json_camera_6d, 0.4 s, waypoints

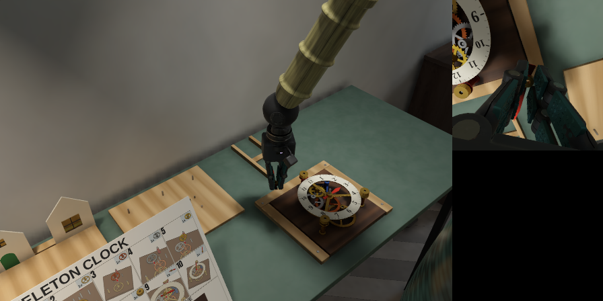R 136 79 1131, 2 77 64, -100 5 -2, 11. Base. Camera 918, -3 -77 -64
{"arm": {"position": [0.136, 0.079, 1.131], "rotation": [0.051, 0.637, -0.769, -0.998, 0.049, -0.025], "gripper": 0.011}, "base": [0.000, 0.000, 0.000]}

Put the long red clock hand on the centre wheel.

{"arm": {"position": [0.245, 0.063, 1.114], "rotation": [0.460, 0.556, -0.693, -0.888, 0.314, -0.337], "gripper": 0.008}, "base": [0.000, 0.000, 0.000]}
